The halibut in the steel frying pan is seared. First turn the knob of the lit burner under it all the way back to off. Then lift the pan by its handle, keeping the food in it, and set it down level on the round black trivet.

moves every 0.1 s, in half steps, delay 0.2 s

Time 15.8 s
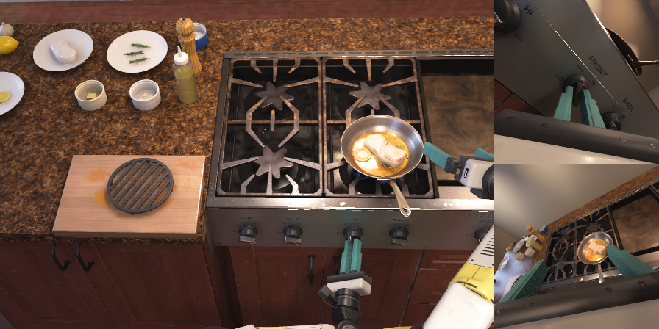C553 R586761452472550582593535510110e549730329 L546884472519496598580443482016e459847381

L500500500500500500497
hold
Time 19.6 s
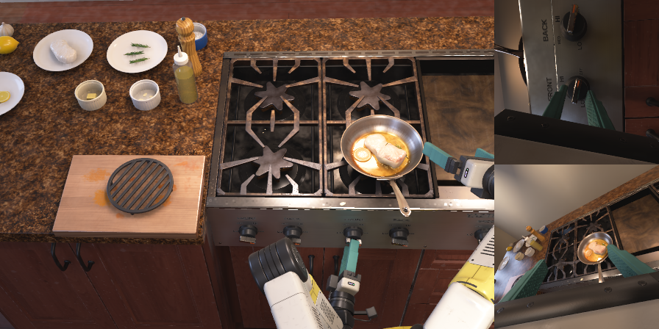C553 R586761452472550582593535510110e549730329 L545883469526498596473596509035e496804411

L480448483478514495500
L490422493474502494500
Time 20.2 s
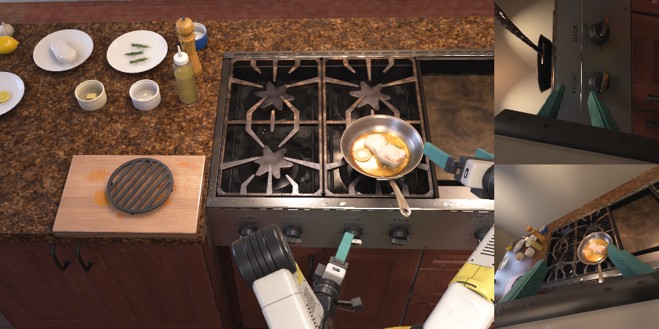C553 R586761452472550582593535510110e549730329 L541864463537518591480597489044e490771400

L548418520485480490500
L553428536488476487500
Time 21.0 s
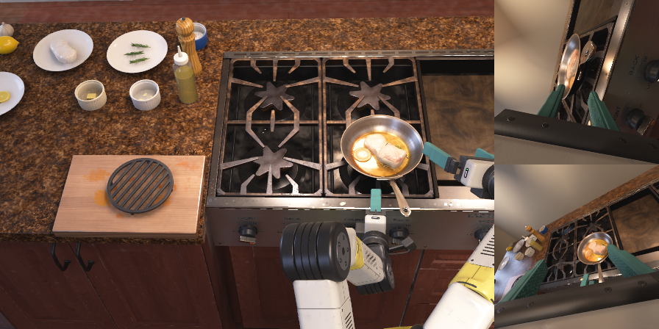C553 R586761452472550582593535510110e549730329 L558838476515530594501595469044e513741385

hold
hold
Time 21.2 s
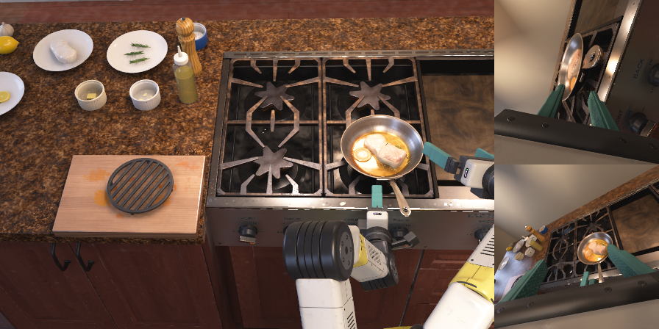C553 R586761453472550582593535510110e549730329 L559838479513531594503595469044e515742386

hold
hold
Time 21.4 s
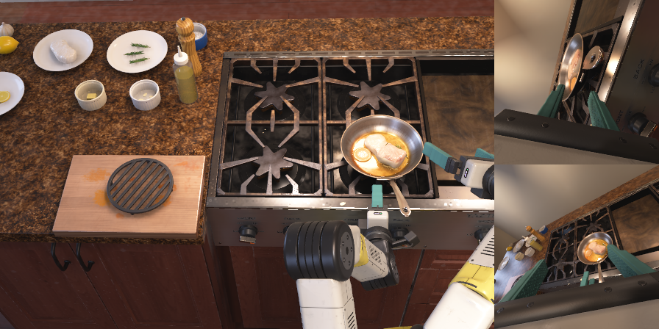C553 R586761452472550582593535510110e549730329 L559838479513531594503595469044e515742386

L499500497
hold
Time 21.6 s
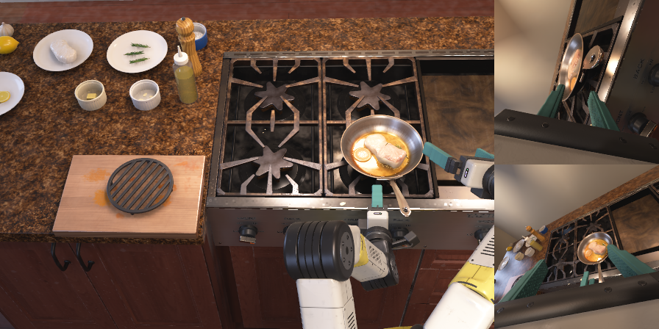C553 R586761452472550582593535510110e549730329 L559838479513531594503595469044e515742386

hold
hold
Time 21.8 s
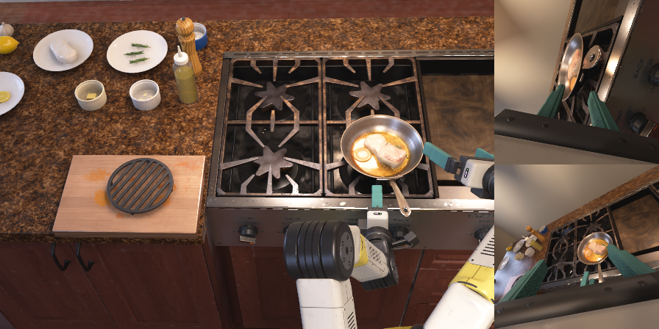C553 R586761452472550582593535510110e549730329 L559838479513531594503595469044e515742386

L508500497
L518500500500500500496
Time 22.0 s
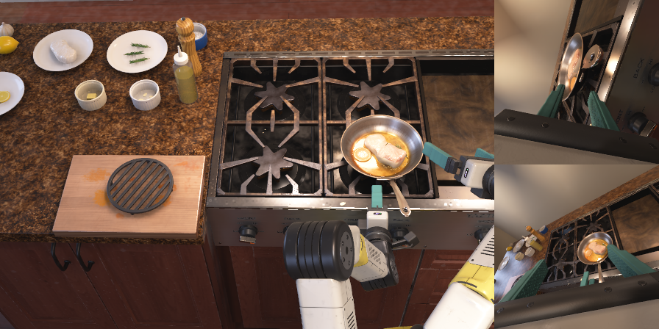C553 R586761452472550582593535510110e549730329 L559838479513531594503595469044e515742386

L533500506e514510512
L546500507502500501494
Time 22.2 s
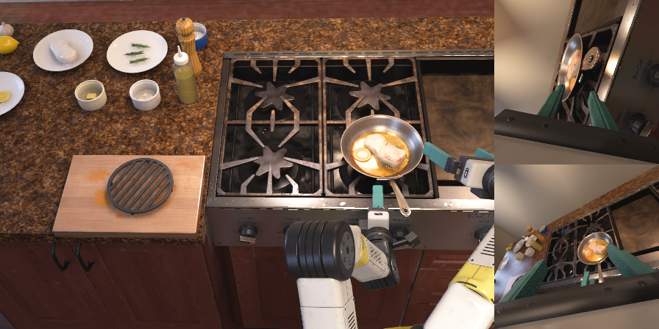C553 R586761452472550582593535510110e549730329 L560838479513531594503595469044e515742386

L551498510
L549500509
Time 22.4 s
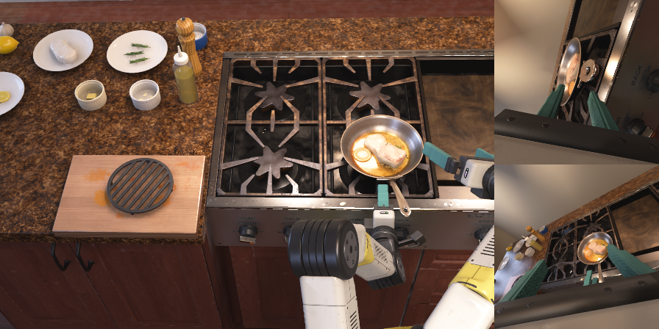C553 R586761452472550582593535510110e549730329 L564839480513531594503595469044e517743387

L538500506
L523498503
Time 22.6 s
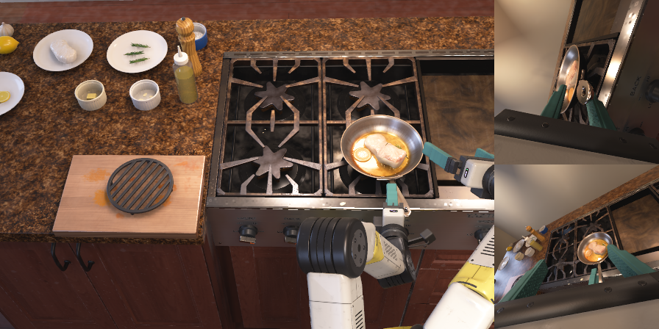C553 R586761452472550582593535510110e549730329 L568839481513530594503595469038e521744389

L510498498
hold
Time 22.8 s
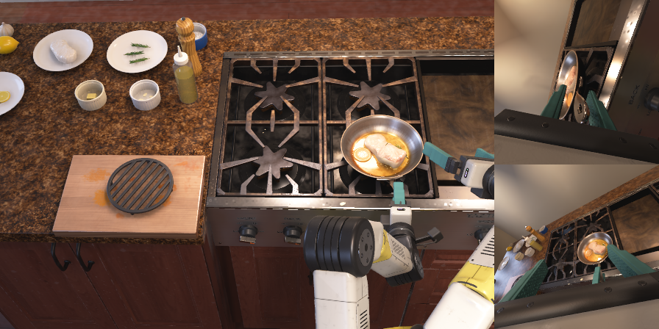C553 R586761453472550582593535510110e549730329 L573839482513530594503595469038e524745390

hold
L501498498500500500462
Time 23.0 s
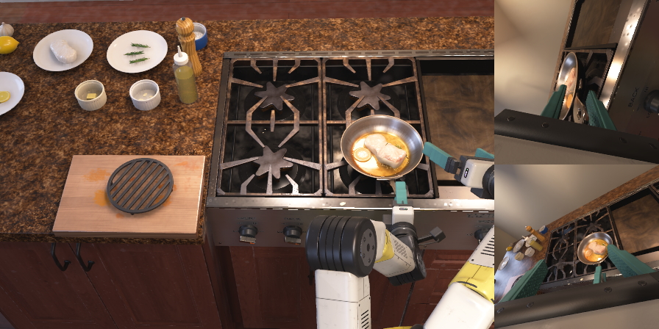C553 R586761453472550582593535510110e549730329 L574839482513530594503595469038e525745390

hold
hold
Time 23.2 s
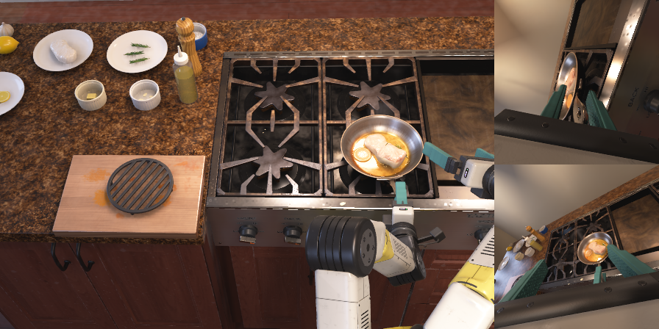C553 R586761452472550582593535510110e549730329 L574839482513530594503595469038e525745390

hold
hold
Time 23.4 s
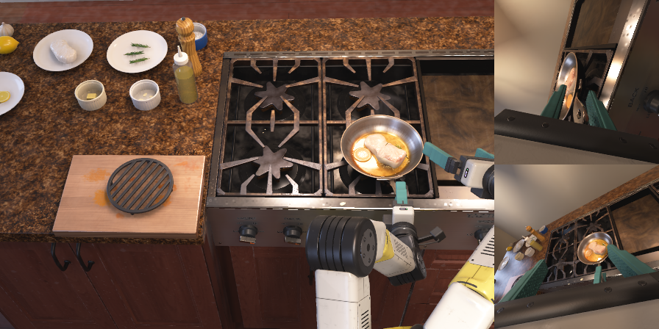C553 R586761452472550582593535510110e549730329 L574839482513530594503595469038e525745390

hold
hold
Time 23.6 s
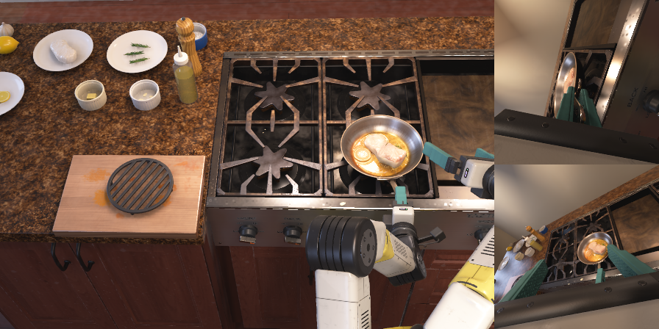C553 R586761452472550582593535510110e549730329 L574839482513530594503595469010e525745390

L498490499
L498482499
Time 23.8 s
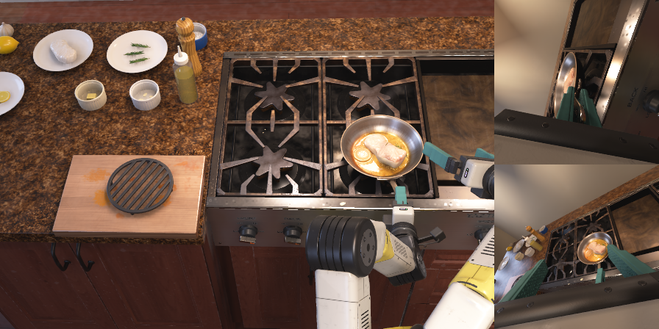C553 R586761452472550582593535510110e549730329 L574839482513530594503595469010e525745390

L499468497
L502452496
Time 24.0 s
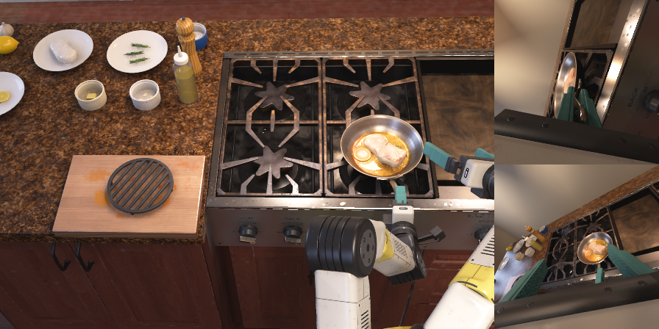C553 R586761453472550582593535510110e549730329 L574839482513531594503595468010e525745389

L503436499509500500500
L500430500e489476472
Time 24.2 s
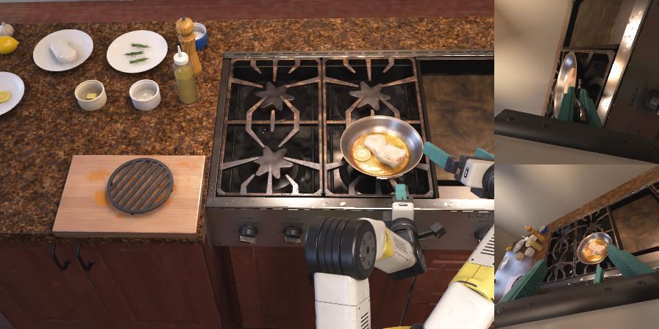C553 R586761453472550582593535510110e549730329 L574837482513534593503594465010e524742387

L497432501515500501500
L498442499
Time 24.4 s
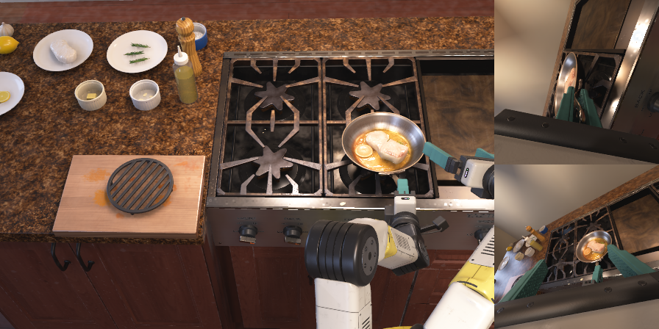C553 R586761453472550582593535510110e549730329 L574829482514535593503593464011e524738382

L501456498
L498472499
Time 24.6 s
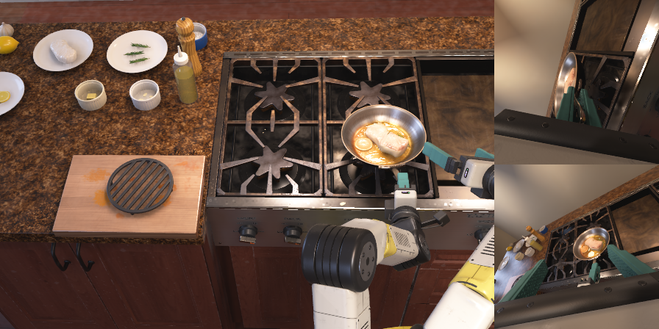C553 R586761453472550582593535510110e549730329 L574823482514534593504594466011e523735379

hold
L500490500514500503500
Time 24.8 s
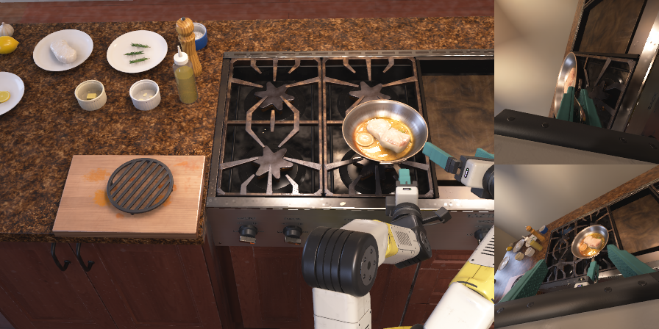C553 R586761453472550582593535510110e549730329 L574820482514533593504594466010e523733376

hold
L501492498515500501500
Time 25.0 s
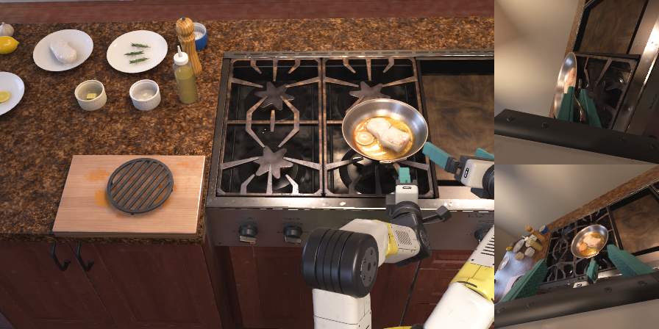C553 R586761453472550582593535510110e549730329 L574819482514533593503594466011e523732375

hold
L499492497
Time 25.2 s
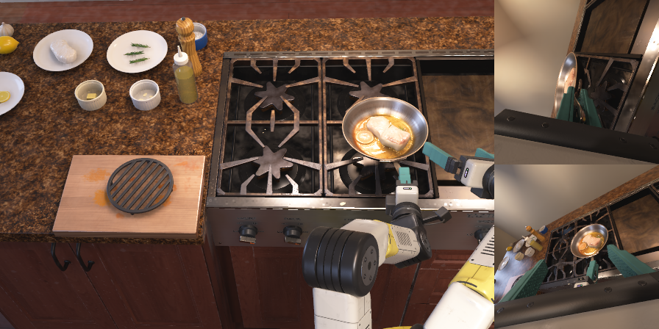C553 R586761453472550582593535510110e549730329 L574819482514531594503595468011e523733376

hold
hold
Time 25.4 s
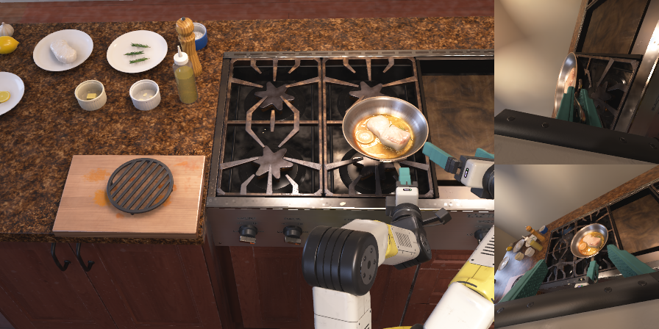C553 R586761453472550582593535510110e549730329 L574819482514530594503595469011e523733376

L500490500
L500488500
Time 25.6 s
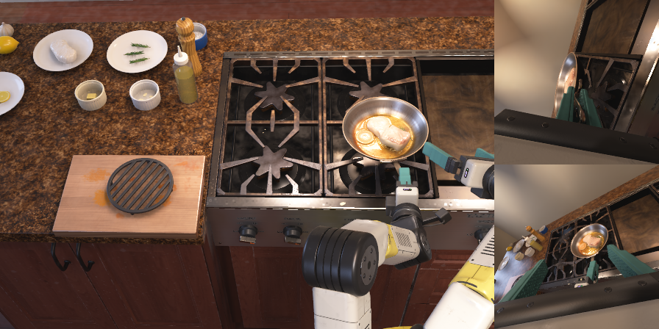C553 R586761453472550582593535510110e549730329 L574819482514531594503595469011e523733376

hold
L498490499513498502500
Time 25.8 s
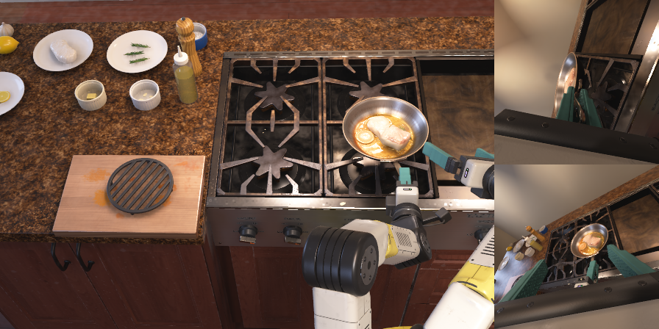C553 R586761453472550582593535510110e549730329 L574819482514531594503595468011e523733376

hold
hold
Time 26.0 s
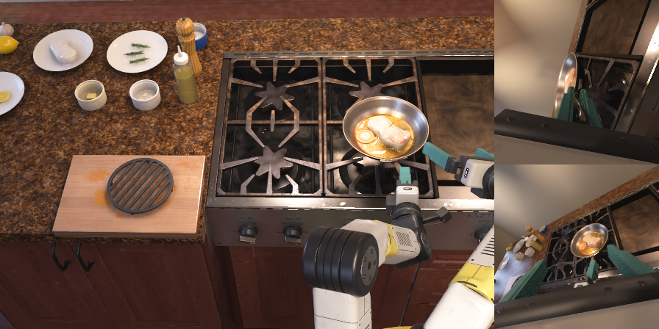C553 R586761453472550582593535510110e549730329 L574818482514530594503595469011e523733376

hold
hold
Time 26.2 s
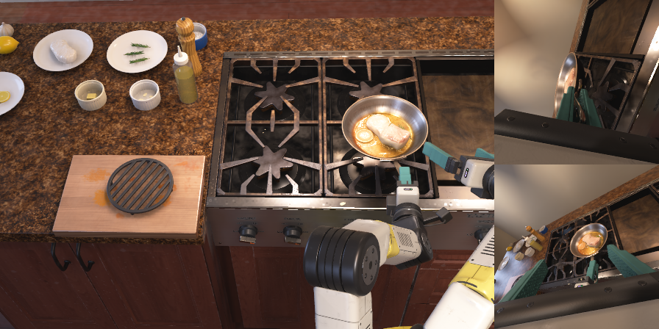C553 R586761453472550582593535510110e549730329 L574819482513530595503595470011e523733376

hold
hold
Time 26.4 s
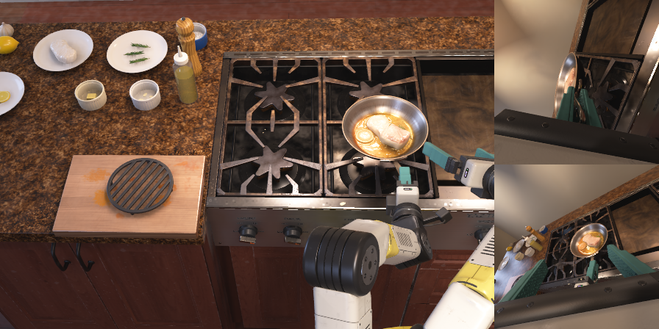C553 R586761453472550582593535510110e549730329 L574819482513530594503595469011e523733376

hold
hold
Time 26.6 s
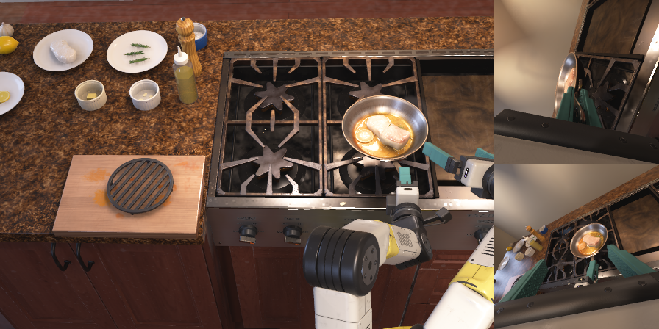C553 R586761453472550582593535510110e549730329 L574819482513530594503595469011e523733376

hold
hold
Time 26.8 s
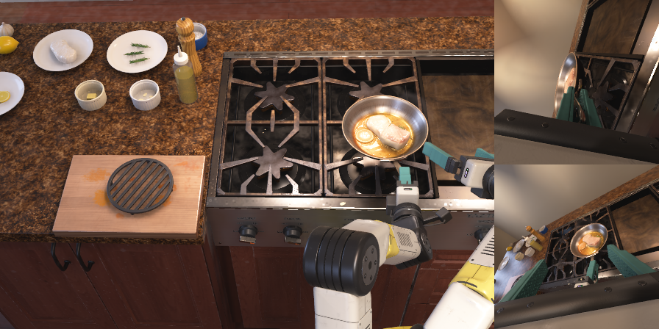C553 R586761453472550582593535510110e549730329 L574819482513530594503595469011e523733376

hold
hold
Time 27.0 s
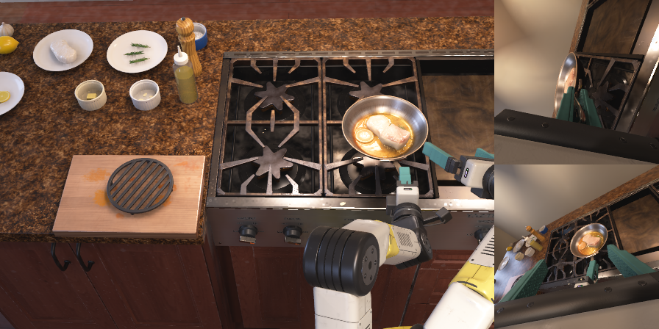C553 R586761453472550582593535510110e549730329 L574819482513530594503595469011e523733376

hold
hold
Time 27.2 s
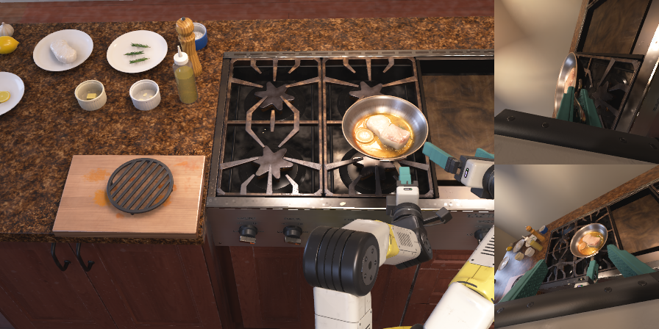C553 R586761453472550582593535510110e549730329 L574819482513530594503595469011e523733376

hold
hold
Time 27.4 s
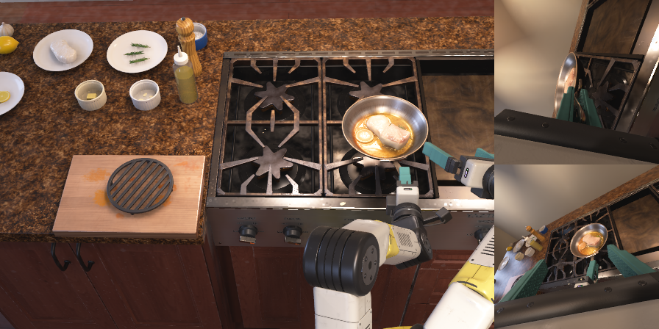C553 R586761453472550582593535510110e549730329 L574819482513530594503595469011e523733376

hold
hold
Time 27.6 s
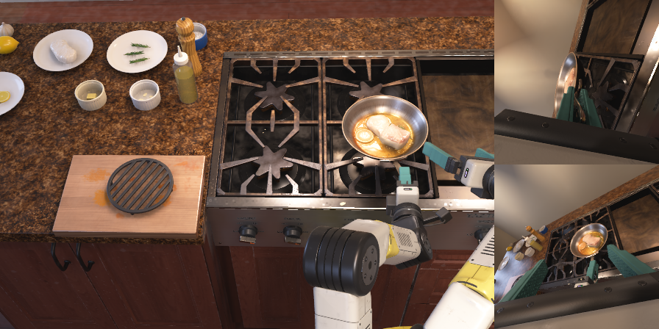C553 R586761453472550582593535510110e549730329 L574819482513530594503595469011e523733376

hold
hold
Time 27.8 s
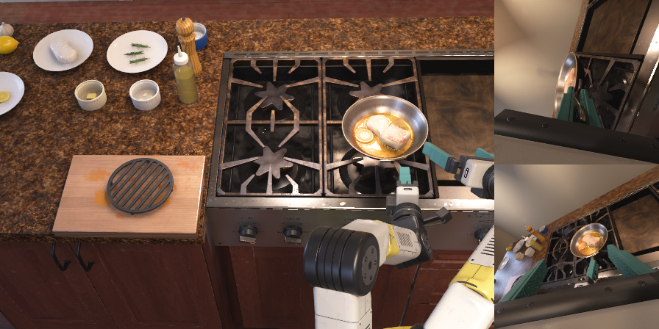C553 R586761453472550582593535510110e549730329 L574819482513530594503595469011e523733376

hold
hold
